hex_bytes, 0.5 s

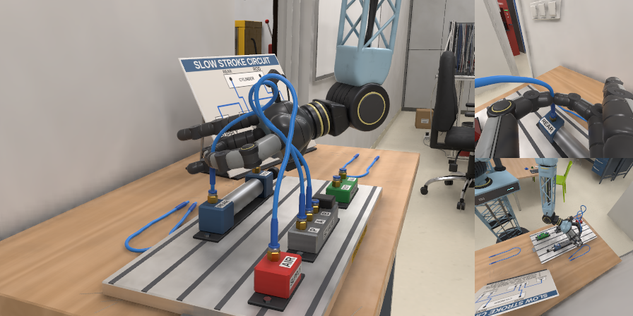R -45 184 720, -90 27 -34, -34 6 94, 0, tips 0 -13 158, 30 103 173, 0 7 159, -30 95 176. Base. Camera 319, 0 24 97, 100 0 0

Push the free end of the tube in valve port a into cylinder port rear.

76D806827800800800FFF800800800800800800800800800800800800800800800
